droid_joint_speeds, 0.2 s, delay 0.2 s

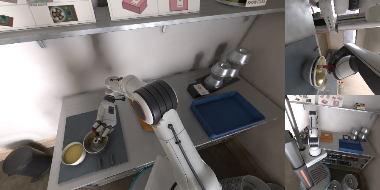R joints -61 46 82 -91 -128 27, 127 526 1003, -67 35 -65, -57 -81 15, 8, tips 21 50 176, 33 79 178, 10 80 179, -14 61 79, -31 59 72. Torso joints 583. Base. Head 26 50. Camera 11 194 1645, 58 28 -77, 44 -90 0

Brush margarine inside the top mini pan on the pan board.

[0.05, -0.34, 0.62, -0.22, 0.27, -0.37, 1.00, 0.005, 0.025, -0.010, 0.000, -0.013, -0.008, -0.003, -0.017, -0.006, 0.000, 0.000, 0.000, 0.000, 0.000, 0.000, 0.000, 0.000, 0.000, 0.00, 0.00, 0.00]
